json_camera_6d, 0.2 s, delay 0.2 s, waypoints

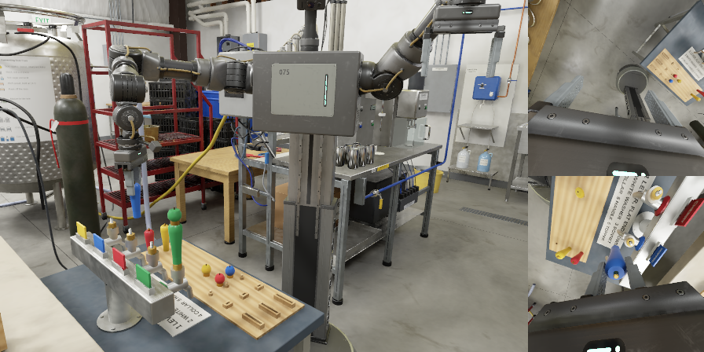R -377 38 1064, -1 96 27, -11 26 -96, 33. L 392 -213 743, -1 97 26, -95 -9 30, 110. Base. Camera 655, 1 -97 -26
{"right": {"position": [-0.377, 0.038, 1.064], "rotation": [0.994, 0.037, -0.104, -0.110, 0.264, -0.958], "gripper": 0.033}, "left": {"position": [0.392, -0.213, 0.743], "rotation": [-0.313, 0.244, -0.918, -0.950, -0.094, 0.299], "gripper": 0.110}, "base": [0.000, 0.000, 0.000]}

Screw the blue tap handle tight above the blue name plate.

{"right": {"position": [-0.385, 0.062, 1.029], "rotation": [0.998, 0.001, 0.067, 0.065, 0.257, -0.964], "gripper": 0.023}, "left": {"position": [0.392, -0.213, 0.743], "rotation": [-0.314, 0.244, -0.918, -0.949, -0.094, 0.299], "gripper": 0.110}, "base": [0.000, 0.000, -0.001]}
